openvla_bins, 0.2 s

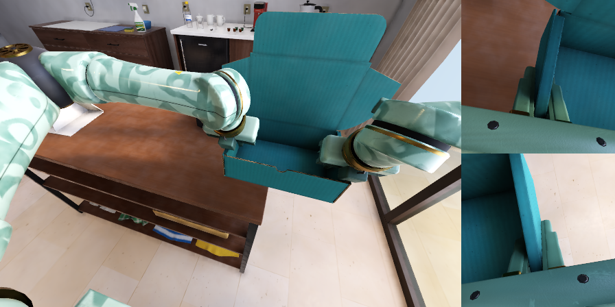R 238 27 395, 16 23 96, 95 21 -21, 9. L 18 -33 456, 17 23 96, 95 21 -22, 9. Base. Head 16 46. Camera 453, 0 -70 -72

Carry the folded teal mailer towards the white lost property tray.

128 128 128 128 128 128 0 128 128 128 128 128 128 0 128 116 135 128 128
